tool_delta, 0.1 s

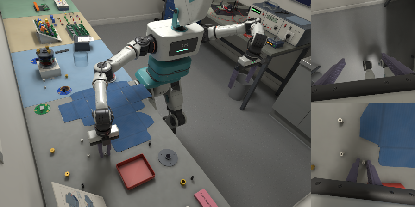R -137 929 621, 0 100 0, 90 0 43, 25. L 553 713 997, 0 100 0, -86 0 -51, 128. Base. Camera 948, 8 68 73, 99 -11 0

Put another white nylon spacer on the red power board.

R500500500500500500475 L500500500
